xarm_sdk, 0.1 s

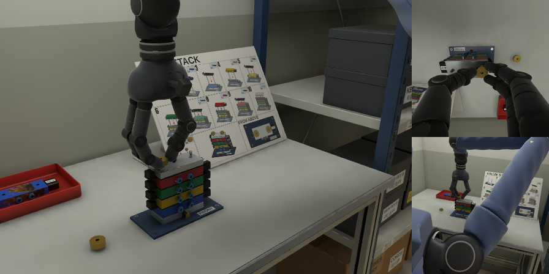R 641 -112 142, 0 0 -100, 24 97 0, 15, tips 0 -19 176, 15 18 178, -15 18 178. Base. Camera 152 331 427, 61 -71 -36, -76 -65 0
arm.set_servo_cartesian([641.1, -111.6, 141.6, 179.9, 0.3, 166.0])
arm.set_gripper_position(81)
arm.move_thumb(0.0, -18.9, 176.3)
arm.move_index(15.2, 17.8, 177.5)
arm.move_middle(-15.2, 18.5, 177.9)
base.move(0.0, 0.0, 0.0)

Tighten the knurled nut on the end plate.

arm.set_servo_cartesian([641.1, -110.3, 141.6, 179.9, 0.2, 143.0])
arm.set_gripper_position(0)
arm.move_thumb(0.0, -2.0, 169.4)
arm.move_index(15.2, 6.6, 173.6)
arm.move_middle(-15.2, 4.0, 172.3)
base.move(0.0, -0.1, 0.0)
